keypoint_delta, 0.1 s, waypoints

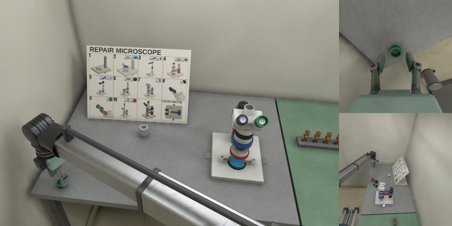R -364 847 609, 0 100 0, 80 0 -61, 53. Base. Camera 891, 0 67 74, 100 -1 0

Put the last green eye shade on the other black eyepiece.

R501522499501500502501500502 B501500500
